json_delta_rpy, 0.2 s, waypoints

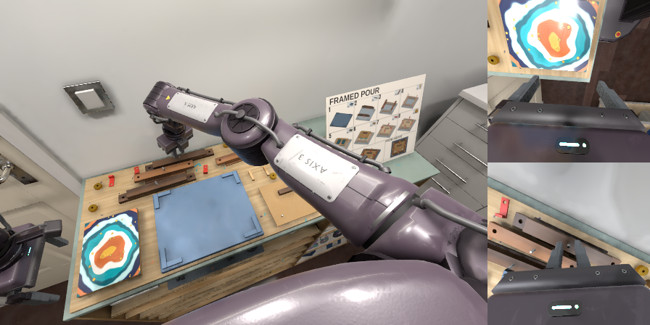R 680 30 64, 22 13 -97, 50 -86 0, 22. L 365 335 126, 0 -1 -100, -100 0 0, 110. Base. Camera 127 -23 632, 58 -22 -78, -35 -94 0

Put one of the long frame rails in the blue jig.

{"right": {"position": {"x": 0.2, "y": 0.4, "z": -11.4}, "rotation": {"roll": 0.1, "pitch": -0.1, "yaw": 0.1}}, "left": {"position": {"x": 0.2, "y": -0.5, "z": 0.1}}, "base": {"forward": 0.1, "left": -0.1, "turn_left": 0.0}}
